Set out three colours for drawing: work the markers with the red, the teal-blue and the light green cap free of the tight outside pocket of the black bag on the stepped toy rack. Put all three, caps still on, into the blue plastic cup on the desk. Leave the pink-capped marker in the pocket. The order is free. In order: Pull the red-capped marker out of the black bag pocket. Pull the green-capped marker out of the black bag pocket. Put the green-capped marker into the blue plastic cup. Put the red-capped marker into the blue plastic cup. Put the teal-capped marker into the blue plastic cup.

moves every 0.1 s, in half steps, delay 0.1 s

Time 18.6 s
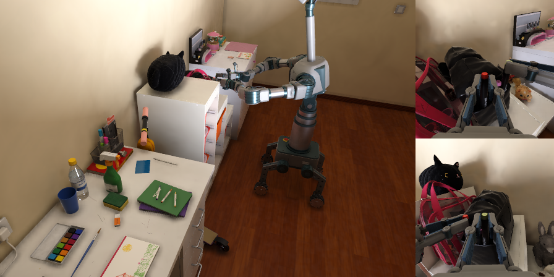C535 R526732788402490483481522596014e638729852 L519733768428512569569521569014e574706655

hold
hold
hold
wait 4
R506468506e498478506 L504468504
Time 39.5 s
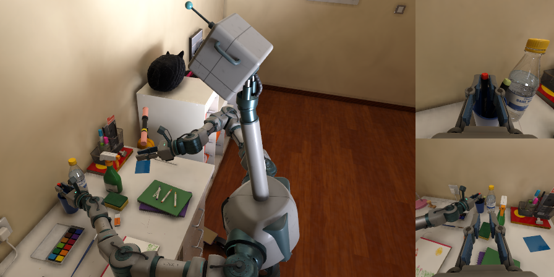C535 R438692489404529500501500600019e531686557 L354729476416509554554500584022e447713383

L517490487
L545478469
L570470453502502500492
L585470444502504500500
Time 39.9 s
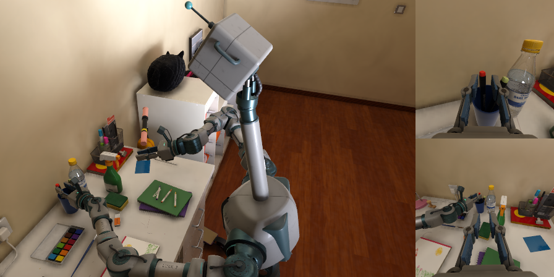C535 R438692489404529500501501600019e531687557 L358727473416509554554500584027e446712376

L591474443500506500500e499482408
L593478443500508500500e505482410
L595480443502510500500
L597482443502512500500
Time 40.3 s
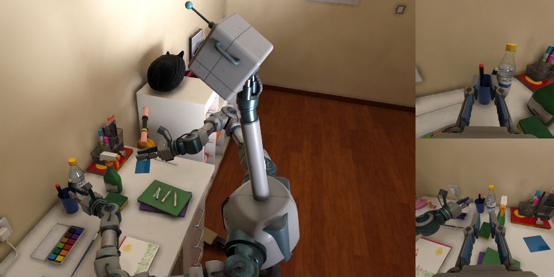C535 R438692489404529500500500600019e531686557 L377722462418508557557500582019e446708355

L595480445500512500500
L595480445500512500500
L597482445502512502500
L597480443502512502500
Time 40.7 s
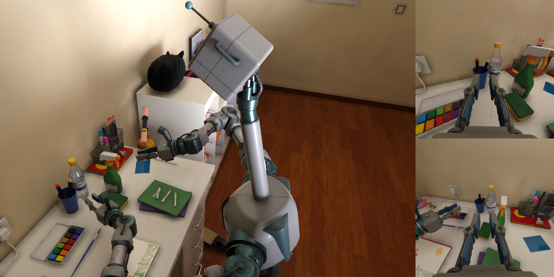C535 R438692489404529500500501600019e531687557 L397719450423508564564500577019e450706337

L595480445500512500500e532488430
L595480445500512500500e535484433
L586484453502512500500
L569486461502510500500
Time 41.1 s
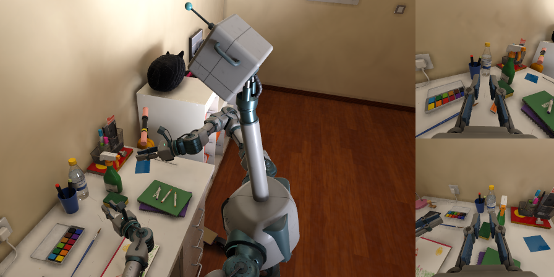C535 R438692489404529500500501600019e531687557 L417716439429507570570500571019e457704321

L546490476
L521494490
hold
hold
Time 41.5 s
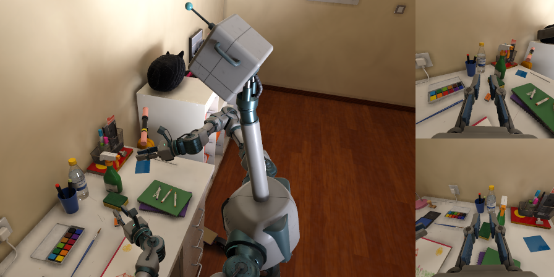C535 R438692489404529500501500600019e531687557 L428714433432507573573499568019e462704314

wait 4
L502498500
hold
hold
L502496500
hold
B498495500
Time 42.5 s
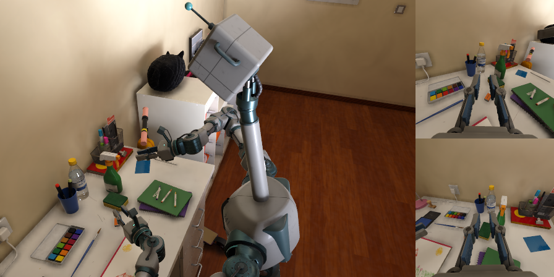C535 R438692489404529500501500600019e531687557 L427714433432507573573499568019e462704314

B493486500
B488476500
B484466499
B481457499
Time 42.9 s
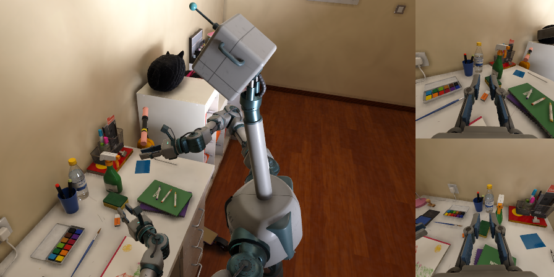C535 R443692493404529501501500600019e535687561 L432714438432506573573499568019e465704319

B477450499
B474445499
B473442499
B472440499
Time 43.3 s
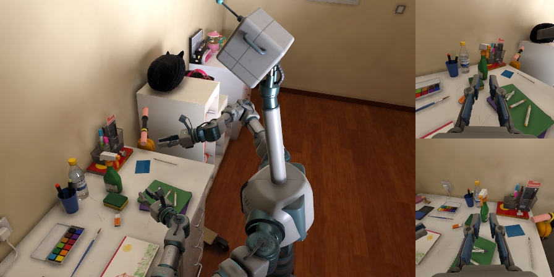C535 R460692514404529501501500600019e552687580 L448714459432507573574500568019e479704338

B472440499
B472441499
B473444498
B476449498
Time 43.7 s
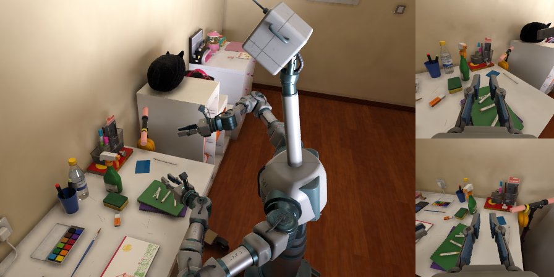C535 R478692536404529501501500600019e569687601 L467714481433507573574499568019e498704359

B479455499
B483463499
B487472499
B491482500
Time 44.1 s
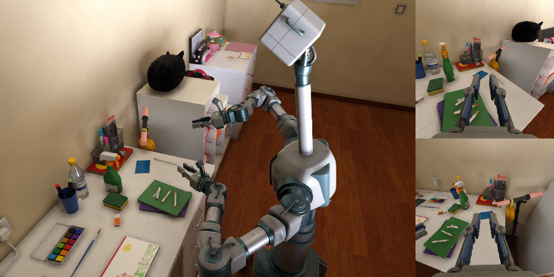C535 R492692553404529501502501600019e584687617 L481714497433507574574500567019e512704375

B496491500
B499496500
B500495500
B500490500
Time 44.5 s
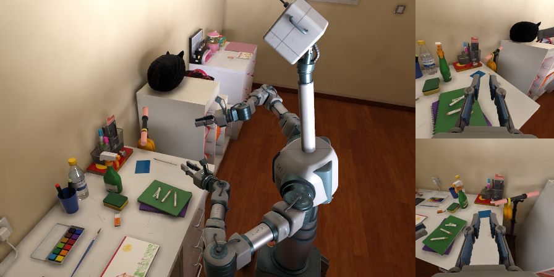C535 R494692555404529501502500600019e586686621 L483714499433507574574499567019e517704379

B500484500
B500479501
B500474501
B500471501
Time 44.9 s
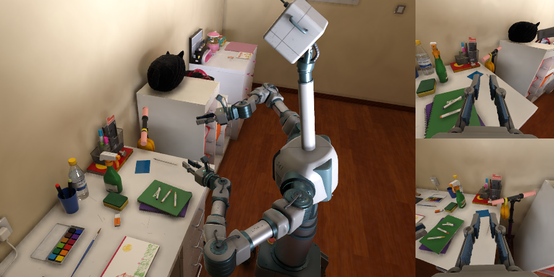C535 R496692561404529502502500600019e589687628 L485714506433507574574499567019e518704386

B500467501
B500464500
B499459500
B499455501
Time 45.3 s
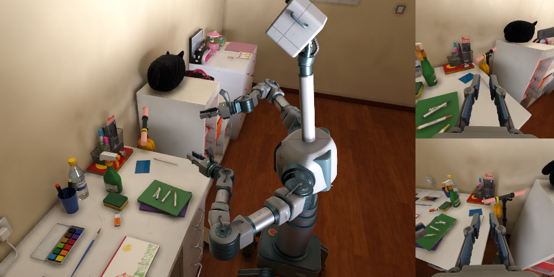C535 R500692576404529501502500600019e593687641 L489714520433507574574499567019e521704400

B499451501
B500447501
B500444501
B500441501
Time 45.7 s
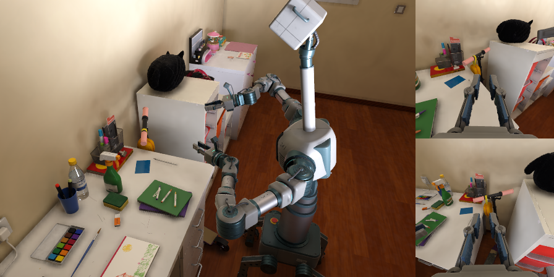C535 R506692596404529501501500600019e599687661 L495714540432507573574499568019e528704419

B499439501
B499436501
B499433501
B500431501
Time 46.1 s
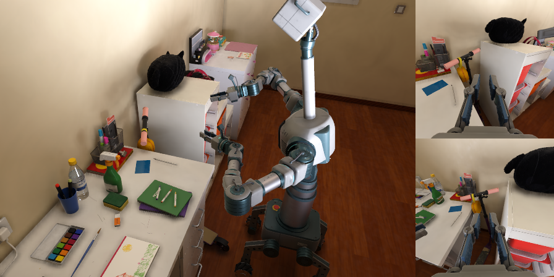C535 R514692622404529501501500600019e606687687 L503714566432507573573499568019e535704444

B500429502
B499427502
B499426501
B499425501
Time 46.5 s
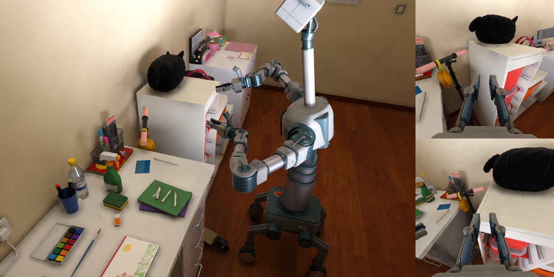C535 R522692651404529500500500600019e613687716 L511714595432507573573499568019e544704473

B499425501
B499424501
B500424501
B500424502
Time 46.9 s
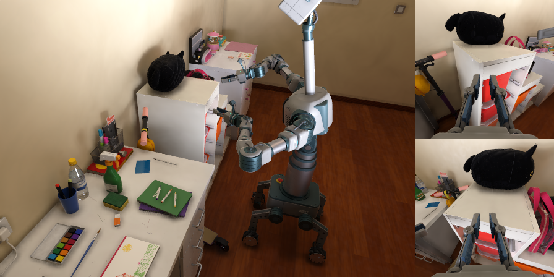C535 R530692682404529500500500600019e622687747 L520714626432507573573499569019e554704504

B499425502
B499426501
B499427501
B500428501
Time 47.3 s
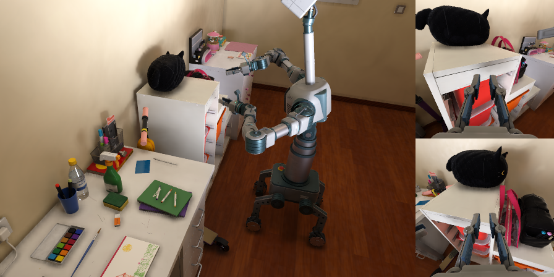C535 R539692713404529500500500600019e630687778 L529714657431507572573499569019e563704535

B500430501
B499432501
B499434501
L502496498 B499436501
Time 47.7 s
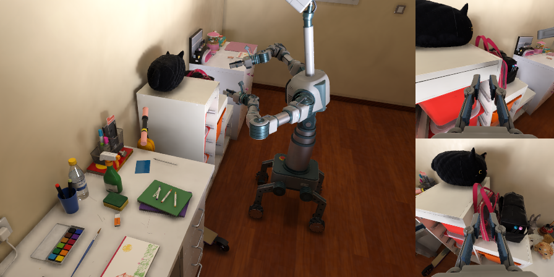C535 R546692742404529499499501600019e637687807 L536714686431507572572500569019e571704564

B500439501
B500442501
B500446501
B499449501
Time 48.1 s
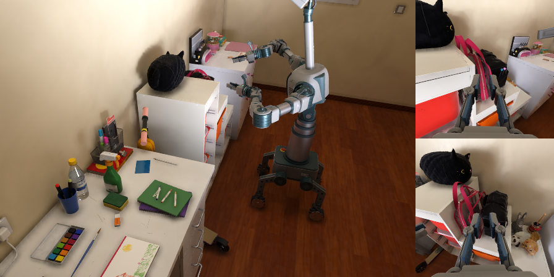C535 R553692767404529499499501600019e644687833 L543714711431507572572500569019e578704590

B499453501
B499456501
B500460501
B500464501
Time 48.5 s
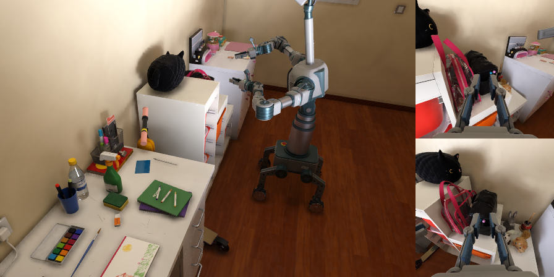C535 R558692786404529499499501600019e649687853 L548714730431507572572500570019e584704609

B500468500
B500473500
B500478500
B500482501
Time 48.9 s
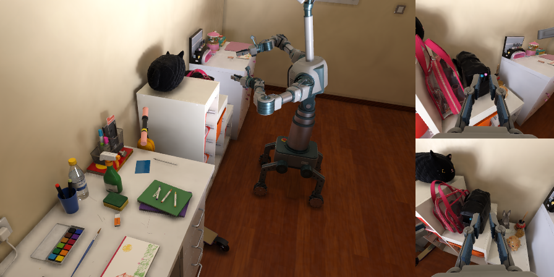C535 R561692799404529498499501600019e652687867 L551714743430507572572500570019e588704623

B500487501
B500492500
B499496499
hold
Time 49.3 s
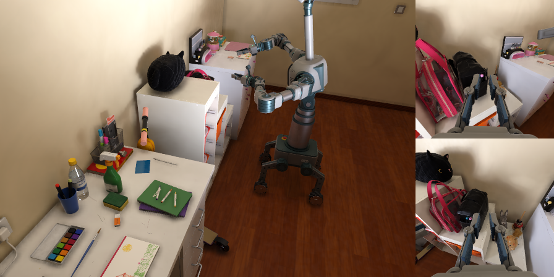C535 R562692803404529498498501600019e653687872 L553714747430507572572500570019e590704628

hold
hold
hold
hold
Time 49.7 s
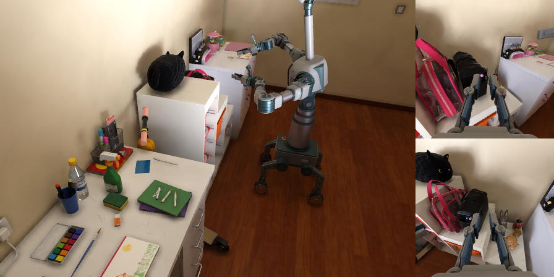C535 R563692803404529499499500600019e654687873 L553714747431507572572499570019e590704629

hold
hold
L485522515496498504500
L466550529489496507500
L455570541487496509500
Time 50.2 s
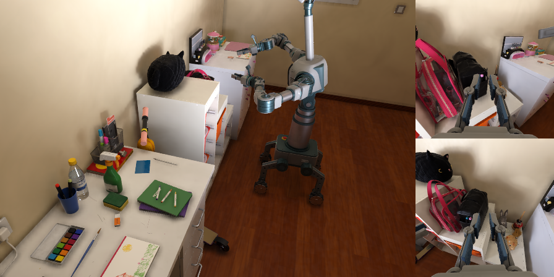C535 R563692803404529499499500600019e654687873 L551716748430507571571501570019e588705630

L450574544487496509500
L448576546485496511500
L448574544485496511500
L447562538487496509500e477524558
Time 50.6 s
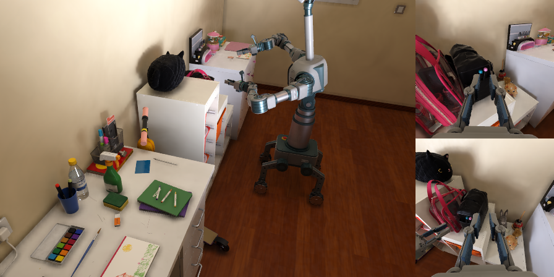C535 R563692803404529499499500600019e654687873 L540732758427509568569513571019e582713642

L447544532492496505500
L448520524496498504500
L455506515
L474496504
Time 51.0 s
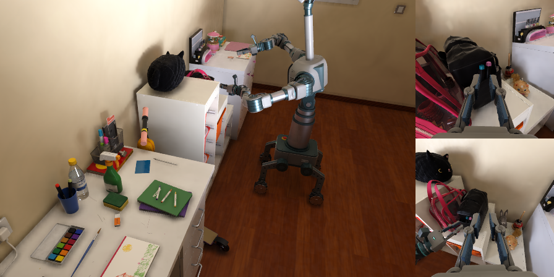C535 R563692803404529499499500600019e654687873 L528743765425510566566522572019e578717653

L492494499
hold
hold
hold
L493498508
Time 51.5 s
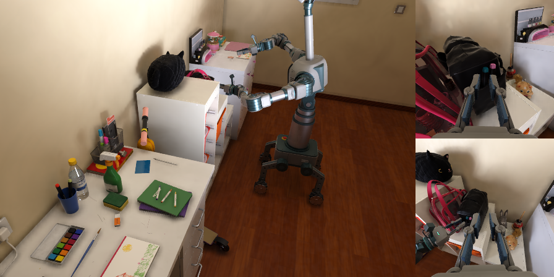C535 R563692803404529498499500600019e654687873 L525743766425510566566522572019e578717654

L485498517500500498500
L482498519
L485496515
L489498509
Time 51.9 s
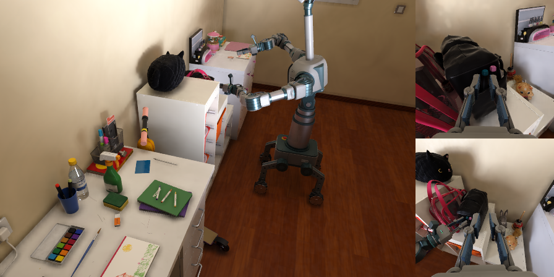C535 R563692803404529499499500600019e654687873 L522743769426511566566521572019e577717657

L494498506
L496498504
L496498504
hold
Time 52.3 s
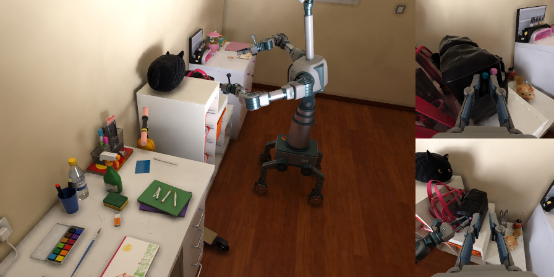C535 R563692803404529498499500600019e654687873 L520743771425511566566521572019e576717659

hold
L500498498500500500490
hold
hold
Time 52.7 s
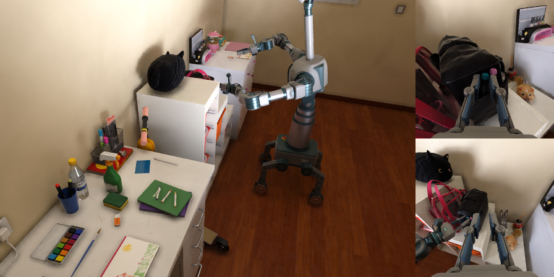C535 R563692803404529498499500600019e654687873 L519743771426511566566521572017e576717660

hold
hold
L502496498500500500494
hold
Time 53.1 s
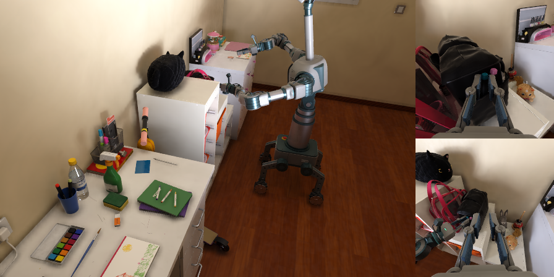C535 R563692803404529498499500600019e654687873 L519743771426511566566521572014e576717660

hold
L504486500
L508472503
L508456507
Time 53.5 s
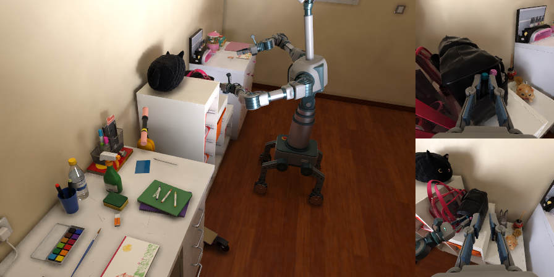C535 R563692803404529498499500600019e654687873 L519742771426511566566521572014e576717660

L507444511
L507432515
L507424517
L507416519
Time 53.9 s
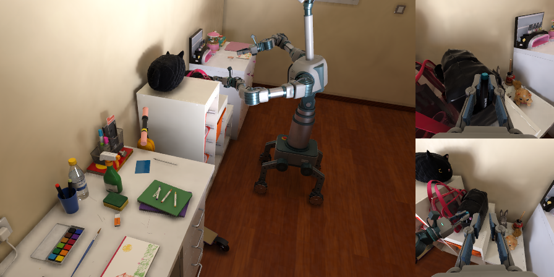C535 R563692803404529499499500600019e654687873 L521730774426511566566521572014e575710661

L509416515
L522428500e500450498
L538446477504500496500e506464476
L556470452508502495500
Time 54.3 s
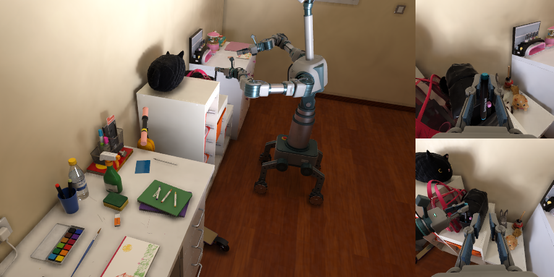C535 R563692803404529498499501600019e654687873 L524714776426511566567520572014e574698662

L567490433513504493500
L572502423513504493500
L574504424513504493500
L574504426513504491500
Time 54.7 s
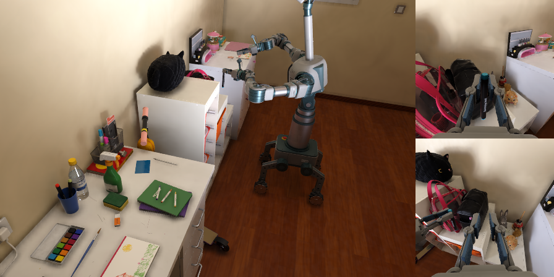C535 R563692803404529498498501600019e654687873 L538712762428509569569511571014e578699648

L570502429513504493500
L559502440510504495500
L544502455508504495500
L524500476
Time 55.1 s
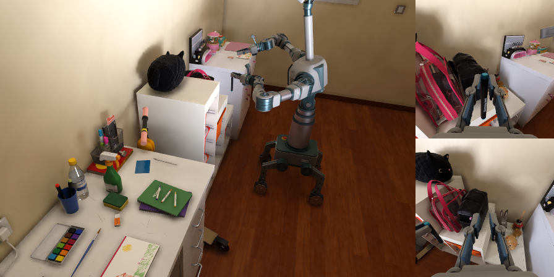C535 R563692803404529498498500600019e654687873 L552714748430507571571502570014e587703632

hold
hold
hold
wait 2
B500501500
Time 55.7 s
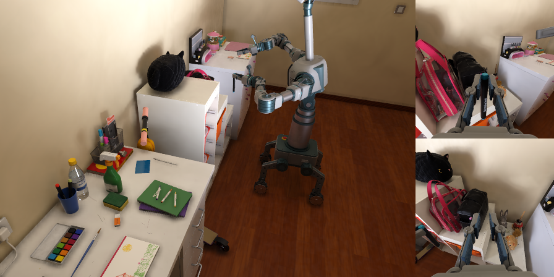C535 R563692803404529498499500600019e654687873 L554714747431507572572500569014e590704628

B500504500
B500509500
L502498496 B500514499
B500519499
